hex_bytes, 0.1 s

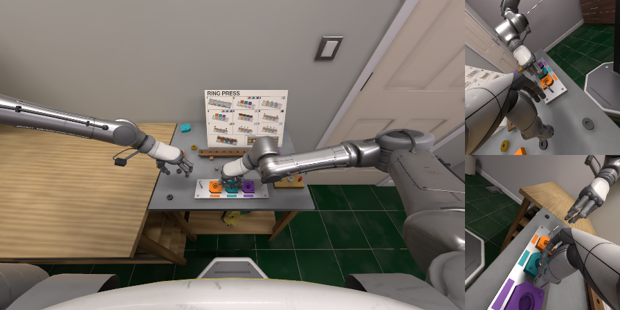R -3 579 319, -2 100 0, -100 -2 0, 5, tips 17 36 121, 21 66 123, 7 48 68, -11 47 60. L -218 515 339, 1 100 0, -100 1 -1, 61, tips 12 -12 134, 25 -89 136, 7 -90 135, -11 -43 71. Base. Head 0 50. Camera 607, 0 77 64, 100 0 0

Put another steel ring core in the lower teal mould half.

8037FF7B9800800800E627F97D57FF7FC8267FE8007F98218007F381A7F87F27CD8008008009268097D280080082D80080082C800800800800800800800800800
